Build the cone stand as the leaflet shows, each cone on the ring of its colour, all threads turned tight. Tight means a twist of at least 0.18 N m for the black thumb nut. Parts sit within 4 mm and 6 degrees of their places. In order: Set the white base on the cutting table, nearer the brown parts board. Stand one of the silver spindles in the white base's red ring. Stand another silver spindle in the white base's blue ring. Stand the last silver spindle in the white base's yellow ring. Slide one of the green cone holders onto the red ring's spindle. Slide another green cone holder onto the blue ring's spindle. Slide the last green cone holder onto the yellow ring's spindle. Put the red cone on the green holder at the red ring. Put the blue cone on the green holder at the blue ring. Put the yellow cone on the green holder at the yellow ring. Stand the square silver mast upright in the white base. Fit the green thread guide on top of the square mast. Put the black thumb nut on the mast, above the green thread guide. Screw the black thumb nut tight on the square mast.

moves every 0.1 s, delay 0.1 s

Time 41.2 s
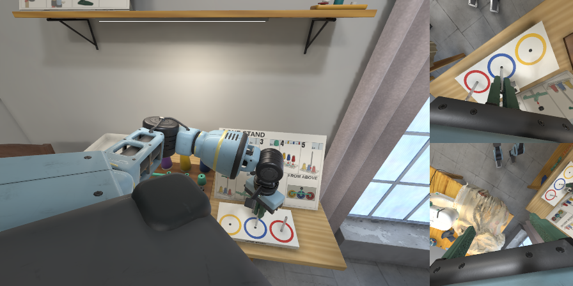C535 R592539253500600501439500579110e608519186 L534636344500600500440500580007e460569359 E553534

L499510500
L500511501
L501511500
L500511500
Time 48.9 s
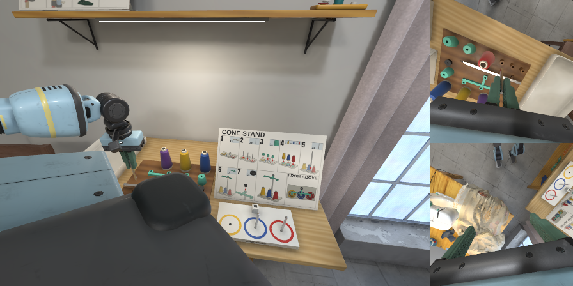C535 R592539253500600501439500579110e608519186 L429606369500600501400500499007e380537311 E553534

L554507485500515500500
L554508485500515499500
L553508486500515499500
L554508486500516500500
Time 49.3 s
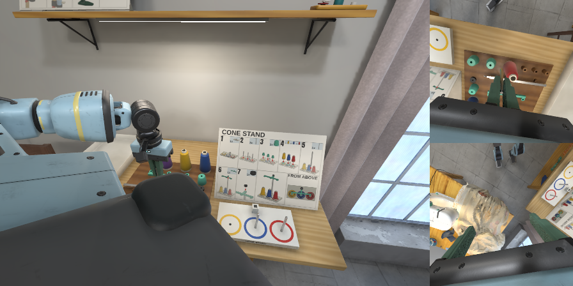C535 R592539253500600501439500579110e608520186 L453609363500600501402500521007e387540325 E553534

L554508486500516500500
L555508486500515500500
L555508485500515499500
L554508486500515499500
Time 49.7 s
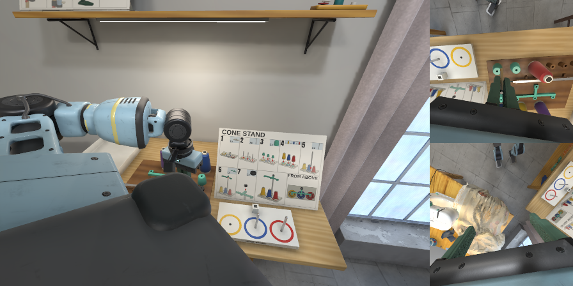C535 R592539253500600500439500579110e608520186 L476613357500600501410499543007e402547342 E553534

L553509486500515500500
L552511486500515500500
L547519487500516500500e548520519
L540532489500516500500e543519513
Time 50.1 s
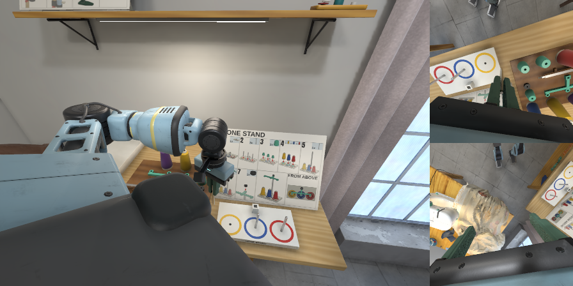C535 R592539253500600500439500579110e608520186 L499617351500600501422499562007e422558354 E553534

L527539493500514499500
L512539496500512499500
L502530499500508500500
L500514500
